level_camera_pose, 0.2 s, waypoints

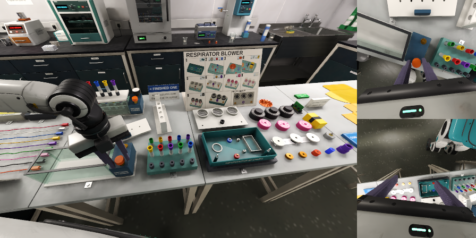R 415 149 106, 0 100 0, -99 0 16, 128. L -203 407 201, 0 100 0, 82 0 57, 38. Base. Head 9 46. Camera 515, 0 71 70, 100 0 0
R604537277500600500401500516128 L449602300500600500582500557038 B500500500 E500500

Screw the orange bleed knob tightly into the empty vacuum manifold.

L449602300500600500509500600038
